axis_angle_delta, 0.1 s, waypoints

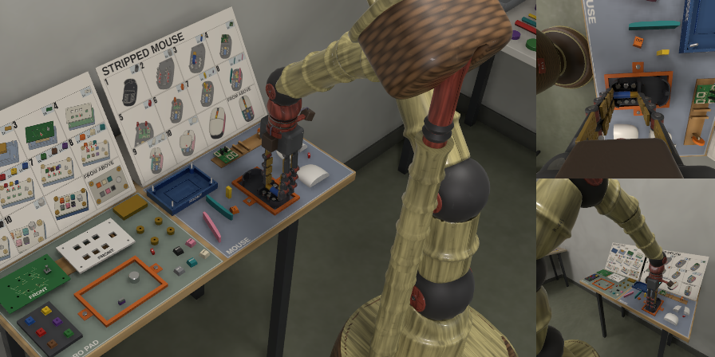R 546 -8 45, 0 0 -100, 98 18 0, 48. Base. Camera -556 874 1327, 59 -46 -67, -57 -82 6

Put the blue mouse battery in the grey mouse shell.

position: 0.0 0.0 -0.2; rotation: -0.38 0.27 -0.88 0.9; gripper: 4.4
